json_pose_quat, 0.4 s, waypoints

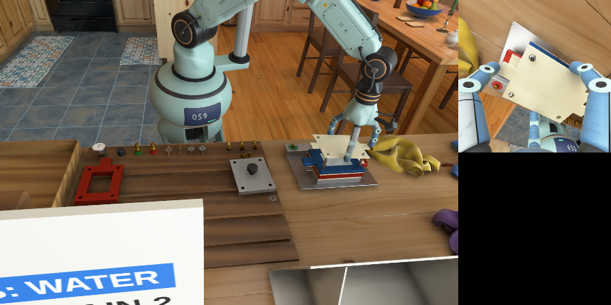R 493 315 120, 0 0 -100, -26 -97 0, 124, tips 0 -70 147, 61 34 146, -62 34 146. Base. Camera 1040 -329 681, -70 32 -63, 38 92 5
{"arm": {"position": [0.493, 0.315, 0.120], "rotation": [0.001, -0.991, 0.131, 0.001], "gripper": 0.124, "thumb": [0.000, -0.070, 0.147], "index": [0.061, 0.034, 0.146], "middle": [-0.062, 0.034, 0.146]}, "base": [0.000, 0.000, 0.000]}

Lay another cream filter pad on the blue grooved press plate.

{"arm": {"position": [0.493, 0.315, 0.113], "gripper": 0.110, "index": [0.057, 0.034, 0.147], "middle": [-0.056, 0.034, 0.147]}}
